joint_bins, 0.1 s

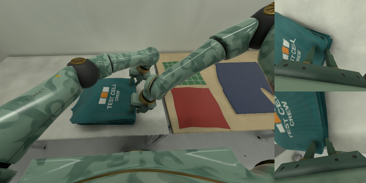R joints 112 18 -128 125 83 -37 121, 329 1 86, 0 41 -91, 0 -91 -41, 34. L joints 86 -11 -96 51 118 -127 -72, 514 2 85, 1 41 -91, 1 -91 -41, 34. Torso joints 353. Base. Head -3 54. Camera 133 -4 529, 58 -3 -81, -5 -100 0

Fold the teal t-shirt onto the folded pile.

130 129 128 129 130 128 127 106 129 129 128 130 130 127 129 88 128 128 128 128 128 128
